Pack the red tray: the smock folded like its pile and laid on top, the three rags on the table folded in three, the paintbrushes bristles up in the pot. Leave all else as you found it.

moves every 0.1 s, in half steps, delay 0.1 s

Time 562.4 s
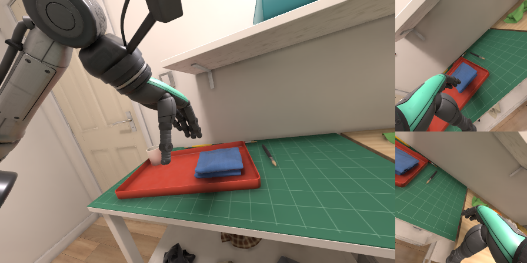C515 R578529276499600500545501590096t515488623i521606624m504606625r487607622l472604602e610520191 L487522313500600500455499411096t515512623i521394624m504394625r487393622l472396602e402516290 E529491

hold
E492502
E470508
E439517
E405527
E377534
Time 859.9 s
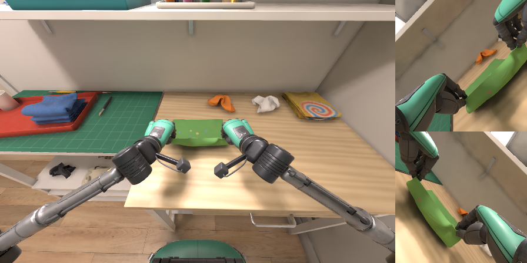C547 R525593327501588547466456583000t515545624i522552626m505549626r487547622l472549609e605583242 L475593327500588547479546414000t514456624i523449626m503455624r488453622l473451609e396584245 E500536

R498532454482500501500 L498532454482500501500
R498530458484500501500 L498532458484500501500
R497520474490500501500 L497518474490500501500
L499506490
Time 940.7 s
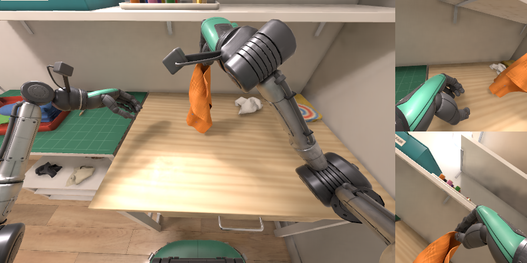C547 R504531346486571569486429570000t515537625i521547625m505547624r488547622l472549609e574573282 L444574342570571496494500400036t515479624i521427625m504428625r487427622l473425609e398584248 E500536

hold
hold
R500498498
hold
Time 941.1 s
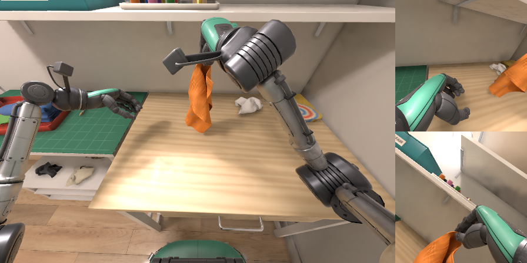C547 R504531346486571569486429570000t515537625i521547625m505547624r488547622l472549609e574573282 L444574342570571496494500400036t515479624i521427625m504428625r487427622l473425609e398584248 E500536

hold
hold
hold
hold
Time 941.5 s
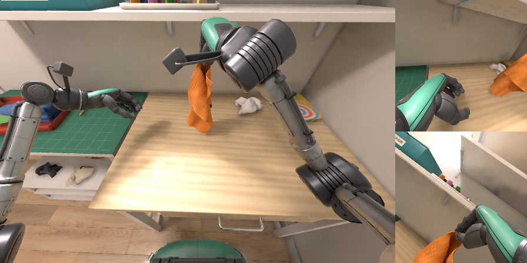C547 R504531346486571569486429570000t515537625i521547625m505547624r488547622l472549609e574573282 L444574342570571496494500400036t515479624i521427625m504428625r487427622l473425609e398584248 E500536

hold
hold
hold
hold
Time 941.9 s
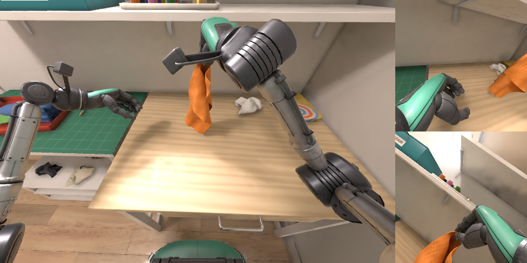C547 R504531346486571569486429570000t515537625i521547625m505547624r488547622l472549609e574573282 L444574342570571496494500400036t515479624i521427625m504428625r487427622l473425609e398584248 E500536

hold
hold
hold
hold
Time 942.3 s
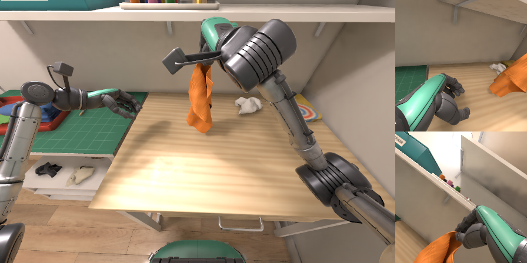C547 R504531346486571569486429570000t515537625i521547625m505547624r488547622l472549609e574573282 L444574342570571496494500400036t515479624i521427625m504428625r487427622l473425609e398584248 E500536

hold
hold
hold
hold
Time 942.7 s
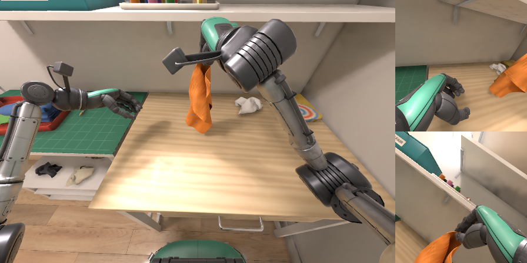C547 R504531346486571569486429570000t515537625i521547625m505547624r488547622l472549609e574573282 L444574342570571496494500400036t515479624i521427625m504428625r487427622l473425609e398584248 E500536

hold
hold
hold
hold
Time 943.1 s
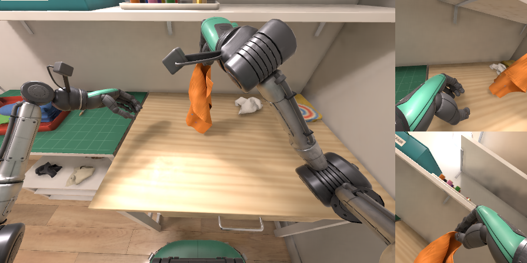C547 R504531346486571569486429570000t515537625i521547625m505547624r488547622l472549609e574573282 L444574342570571496494500400036t515479624i521427625m504428625r487427622l473425609e398584248 E500536

hold
hold
hold
hold
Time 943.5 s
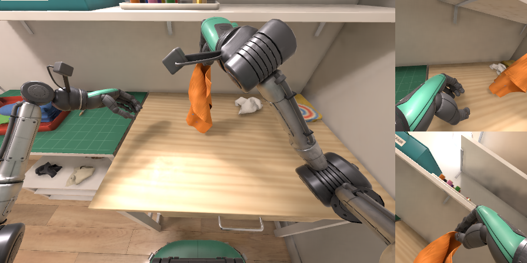C547 R504531346486571569486429570000t515537625i521547625m505547624r488547622l472549609e574573282 L444574342570571496494500400036t515479624i521427625m504428625r487427622l473425609e398584248 E500536

hold
hold
hold
hold
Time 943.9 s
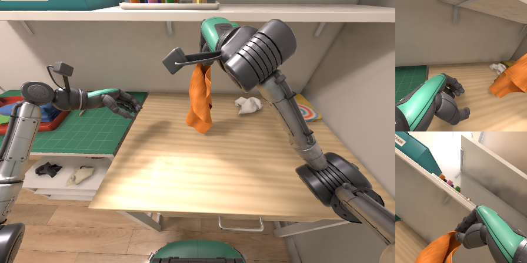C547 R504531346486571569486429570000t515537625i521547625m505547624r488547622l472549609e574573282 L444574342570571496494500400036t515479624i521427625m504428625r487427622l473425609e398584248 E500536

hold
hold
hold
hold
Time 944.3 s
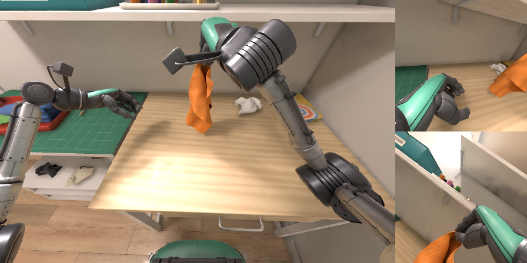C547 R504531346486571569486429570000t515537625i521547625m505547624r488547622l472549609e574573282 L444574342570571496494500400036t515479624i521427625m504428625r487427622l473425609e398584248 E500536

hold
hold
hold
hold
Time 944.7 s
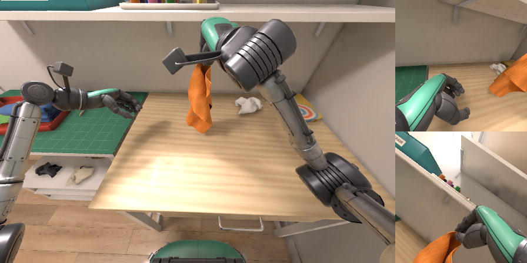C547 R504531346486571569486429570000t515537625i521547625m505547624r488547622l472549609e574573282 L444574342570571496494500400036t515479624i521427625m504428625r487427622l473425609e398584248 E500536

hold
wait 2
R502500500500490500500 L510492497500506498500r500501500
R502500500500480500500 L522484495500510496500t500499500i500501500m500501500l500501500
R504498502500474500500 L528480493500512496500
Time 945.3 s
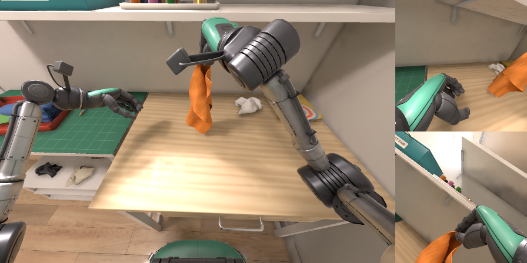C547 R504531346483571568483430569000t515537625i521547625m505547624r488547622l472549609e575573281 L445573342571570494491500400036t515479624i521427625m504428625r487427622l473425609e398584249 E500536

R504498500502474500500 L528482493498512498500r500501500
R504500500500474500500 L526482493498512498500t500495499i500503499m500501499r500501500l500501500
R502500500500474500500 L526482493500512496500t500498500i500502500m500501500r500502500l500502500
R504498502500474502500 L526480493500510496500t500497500
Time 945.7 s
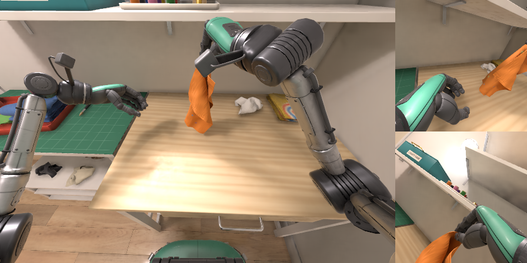C547 R504531346469571563469430564000t514537625i521547624m505547624r488547622l472549609e583574277 L451568340572568486482500402031t515475624i521430625m504429625r487429622l473427609e400582253 E500536

R504498500500474502500 L526482493500510498500t500500501m500501500r500502500
R504500500500474500500 L526482493500512498500t500498500i500501500
R502500502500474500500 L526482493500512496500t500493498i500504499m500503499l500501500
R502500502500474500500 L526482493498512496500t500500499i500501500m500502500r500501500
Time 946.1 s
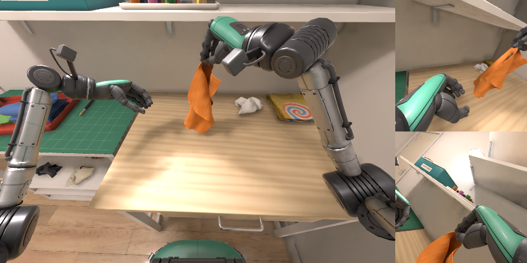C547 R504531346457571556457430557000t514537625i521547624m505547624r488547622l472549609e588573275 L457565339572567480473500404027t515473624i521432625m504431625r487430622l473428609e401581257 E500536

R502498502500476500500 L526482495498510498500t500501500i500501500r500501500l500502500
R502498502500476500500 L528480495500510498500t500500501m500499500r500501500
R504500502500474500500 L528482493500512496500t500501501i500501500m500501500r500502500l500502500
R504500502500474500500 L526482493500512496500t500499500i500501500
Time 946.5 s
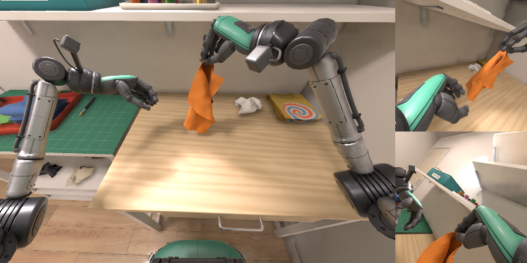C547 R504531346448571548448430548000t513537625i521547624m505548624r488547622l472549609e592571274 L463561338571565474466500406026t515472624i521433625m504431625r487432622l472430609e404580262 E500536

R502498502500476500500 L524484493500510498500t501494499i500504500m500503500r500501500
R500498500500484502500 L516490495500506498500t500499500i500499500m500499500
Lt500502500i500499500m499500500
hold
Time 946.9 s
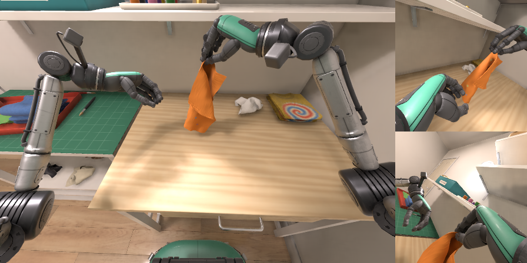C547 R504531346442571541443429542000t513537624i521546624m505548624r488547622l472549609e593570274 L466559337571564471461500408023t515471624i521433625m504432625r487433622l472431609e405579264 E500536

Lm500501500
hold
hold
hold
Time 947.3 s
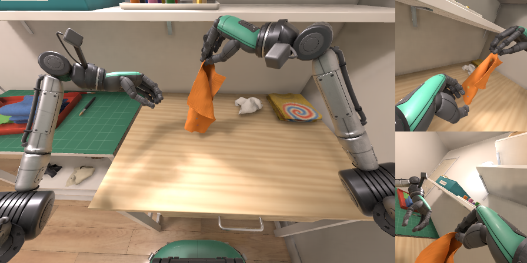C547 R504531346442571541443429542000t513537624i521546624m505548624r488547622l472549609e593570274 L466559337571564471461501408026t515473624i521433625m504433625r487433622l472431609e405580264 E500536

hold
hold
hold
hold
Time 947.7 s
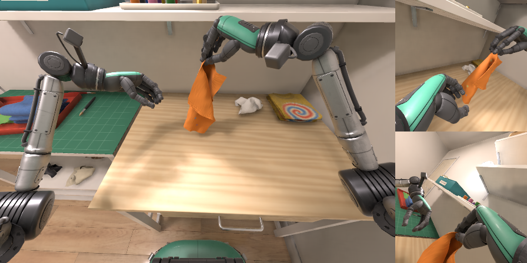C547 R504531346442571541443429542000t513537624i521546624m505548624r488547622l472549609e593570274 L466559337571564471461501408026t515473624i521433625m504433625r487433622l472431609e405580264 E500536

hold
hold
hold
hold
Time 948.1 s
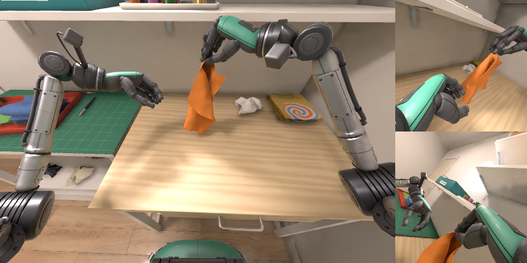C547 R504531346442571541443429542000t513537624i521546624m505548624r488547622l472549609e593570274 L466559337571564471461501408026t515473624i521433625m504433625r487433622l472431609e405580264 E500536

hold
hold
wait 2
L518500507500504500500
L537502514500508500500
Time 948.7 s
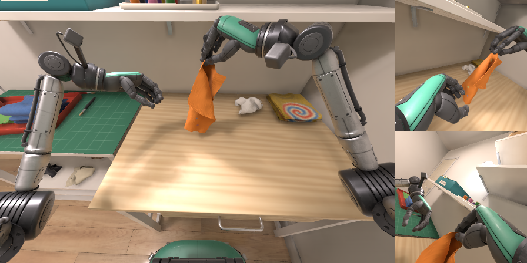C547 R504531346442571541443429542000t513537624i521546624m505548624r488547622l472549609e593570275 L466559337571564471461501408026t515473624i521433625m504433625r487433622l472431609e406579265 E500536

L547502520500510500500
L545504520500510500500
L545502518500510500500
L543502516500510500500
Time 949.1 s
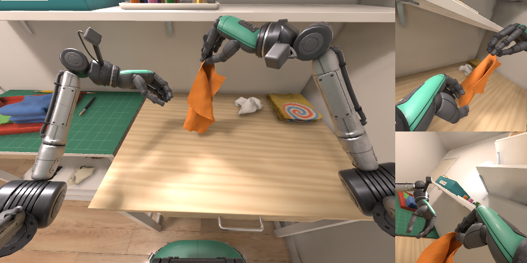C547 R504531346442571541443429542000t513537624i521546624m505548624r488547622l472549609e593570274 L475560341568564465454500411026t515473624i521433625m504433625r487433622l472431609e412577271 E500536

L541502514500508500500
L539504510500508500500
L532504500
L526504493
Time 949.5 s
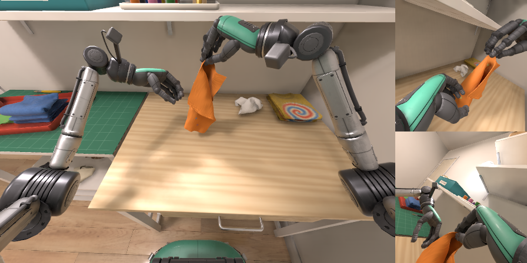C547 R504531346442571541443429542000t513537624i521546624m505548624r488547622l472549609e593570274 L483561344566564460448500414026t515473624i521433625m504433625r487433622l472431609e417576276 E500536

L521504487
L521504485
L521504485
L521504485
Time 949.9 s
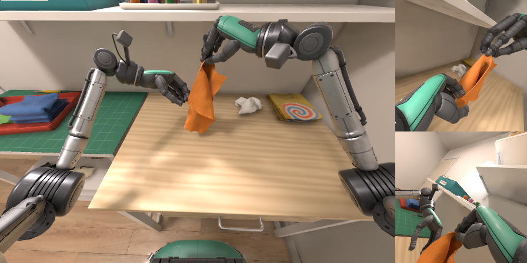C547 R504531346442571541443429542000t513537624i521546624m505548624r488547622l472549609e593570275 L488561342566564461449500414026t515473624i521433625m504433625r487433622l472431609e418578275 E500536

L521504485
L519502485
L512500491
hold
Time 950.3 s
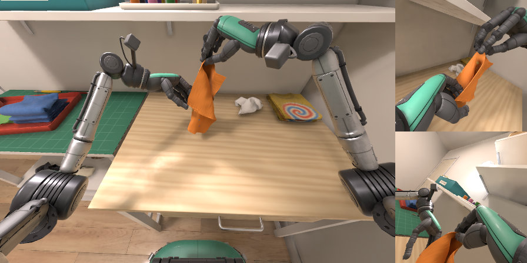C547 R504531346442571541443429542000t513537624i521546624m505548624r488547622l472549609e593570274 L493562339566564461449500414026t515473624i521433625m504433625r487433622l472431609e419579274 E500536

L500500500
hold
hold
hold
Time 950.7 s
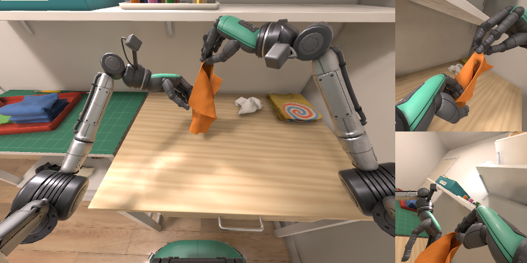C547 R504531346442571541443429542000t513537624i521546624m505548624r488547622l472549609e593570274 L493562339566564461449500414026t515473624i521433625m504433625r487433622l472431609e419579274 E500536

hold
hold
hold
hold
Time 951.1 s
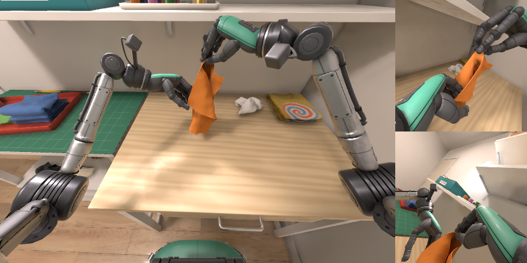C547 R504531346442571541443429542000t513537624i521546624m505548624r488547622l472549609e593570274 L493562339566564461449500414026t515473624i521433625m504433625r487433622l472431609e419579274 E500536

hold
hold
hold
hold
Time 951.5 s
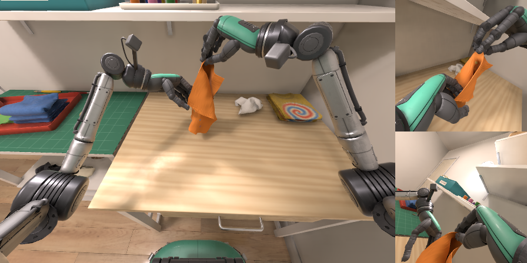C547 R504531346442571541443429542000t513537624i521546624m505548624r488547622l472549609e593570274 L493562339566564461449500414026t515473624i521433625m504433625r487433622l472431609e419579274 E500536

hold
hold
hold
Li500501500m500501500r500502500l500502500
Lt500496500i500504500m500504500r500505500l500505500
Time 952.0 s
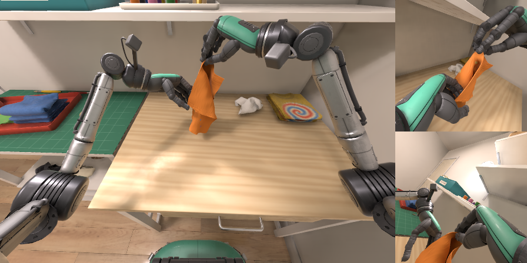C547 R504531346442571541443429542000t513537624i521546624m505548624r488547622l472549609e593570274 L493562339566564461449500414025t515473624i521433625m504434625r487433622l472431609e419579274 E500536

Lr500505500
Li500505500m500504500r500505500l500505500
Lt500497500i500505500m500504500r500505500l500505500
Li500505500m500504500r500505500l500505500
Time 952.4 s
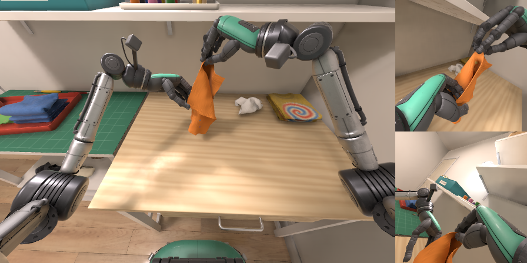C547 R504531346442571541443429542000t513537624i521546624m505548624r488547622l472549609e593570274 L493562339566564461449500414016t515469624i521439625m504439625r487440622l472438609e419579274 E500536

Lt500497500i500505500m500504500r500506500l500505500
Lt500497500i500505500m500504500r500506500l500505500
Lt500497500i500505500m500504500r500506500l500505500
Lt500497500i500505500m500504500r500506500l500505500
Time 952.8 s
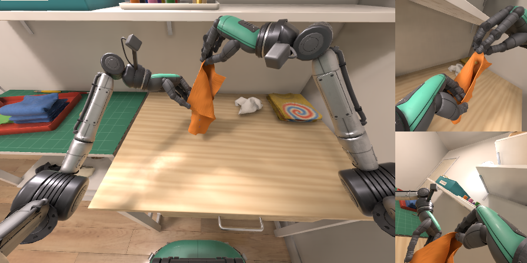C547 R504531346442571541443429542000t513537624i521546624m505548624r488547622l472549609e593570274 L493562339566564461449500414007t515466624i521445626m504444625r487447622l472444609e419579274 E500536

Lt500496500i500505500m500504500r500506500l500505500
Li500506499m500504500l501505500
Lt500496500i500506498m500505500l501504500
Lt500495500m500505500
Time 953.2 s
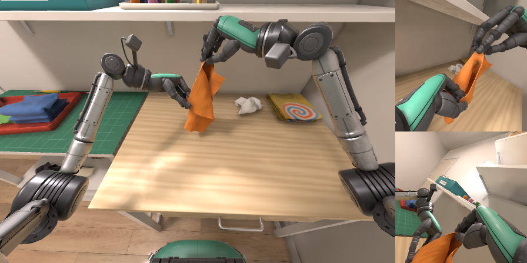C547 R504531346442571541443429542000t513537624i521546624m505548624r488547622l472549609e593570274 L493562339566564461449500414000t515464624i521449626m504449625r487453622l472450609e419579274 E500536

Li500504499m500505500
hold
Lt501487496i499506498m500503498
Lt502475490i498513495m501506496
